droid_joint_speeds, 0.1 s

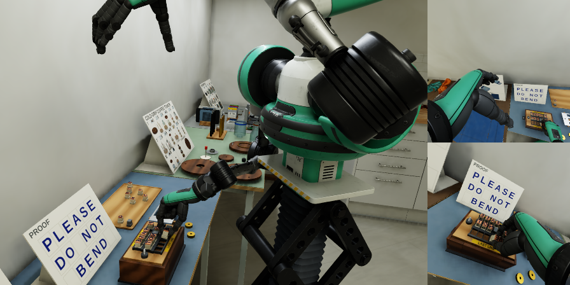R joints -12 13 -41 122 -43 -79 78, 357 -77 103, 26 8 -96, 82 -54 18, 3, tips 16 35 124, 16 60 125, 6 45 63, -10 43 56, -22 42 51. L joints 103 43 -56 105 83 -95 68, 452 83 596, 0 -35 -94, -100 0 0, 96, tips 15 12 123, 21 -106 124, 4 -106 125, -13 -107 122, -28 -104 102. Torso joints 347. Base. Camera 524 677 611, -34 -89 -31, -94 34 6

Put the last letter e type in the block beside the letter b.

[0.45, -0.03, -0.13, -0.18, 0.38, -0.59, -0.23, 1.00, 0.000, 0.000, 0.000, 0.000, 0.000, 0.000, 0.000, 0.000, 0.000, 0.000, 0.000, 0.000, 0.000, 0.000, 0.000, 0.00, 0.01, 0.00, 0.02, 0.00, 0.00, 0.02, 0.00, 0.000, 0.000, 0.000, 0.000, 0.000, 0.000, 0.000, 0.000, 0.000, 0.000, 0.000, 0.000, 0.000, 0.000, 0.000, 0.003, 0.000, 0.000, 0.00]
